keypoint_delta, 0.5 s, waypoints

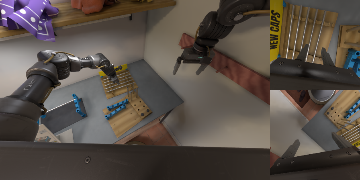R 265 336 345, 0 100 0, -100 0 2, 110. L -160 642 546, 15 95 27, 42 19 -89, 44. Base. Head 1 54. Camera 776, 0 82 57, 100 0 0

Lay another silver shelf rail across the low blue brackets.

R500500500 L535500516500500503501499503
